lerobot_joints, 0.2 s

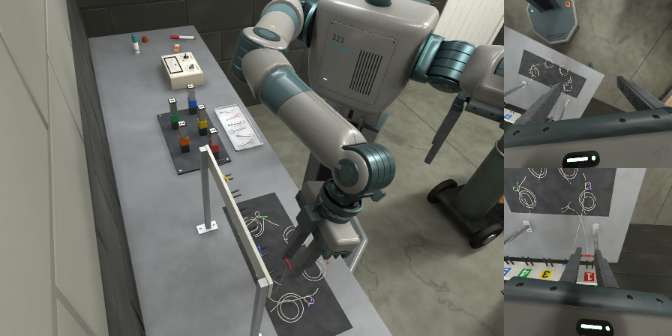R joints 102 -14 -99 52 -90 93 -75, 706 137 312, 22 -19 -96, 66 75 -1, 29. L joints 133 58 -101 111 121 -106 55, 472 342 494, 0 0 -100, 0 100 0, 128. Torso joints 784. Camera 1043 225 921, -60 -34 -72, -54 84 5
{"right_j1.pos": 102.4, "right_j2.pos": -13.7, "right_j3.pos": -98.7, "right_j4.pos": 51.6, "right_j5.pos": -89.6, "right_j6.pos": 93.0, "right_j7.pos": -74.9, "right_grip.pos": 23, "left_j1.pos": 132.9, "left_j2.pos": 57.8, "left_j3.pos": -100.9, "left_j4.pos": 111.1, "left_j5.pos": 120.6, "left_j6.pos": -105.5, "left_j7.pos": 55.4, "left_grip.pos": 100, "t1.pos": 784.2}

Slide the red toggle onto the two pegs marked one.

{"right_j1.pos": 102.0, "right_j2.pos": -14.6, "right_j3.pos": -99.1, "right_j4.pos": 47.9, "right_j5.pos": -90.3, "right_j6.pos": 92.3, "right_j7.pos": -77.6, "right_grip.pos": 18, "left_j1.pos": 132.9, "left_j2.pos": 57.7, "left_j3.pos": -100.8, "left_j4.pos": 111.1, "left_j5.pos": 120.7, "left_j6.pos": -105.5, "left_j7.pos": 55.4, "left_grip.pos": 100, "t1.pos": 784.2}
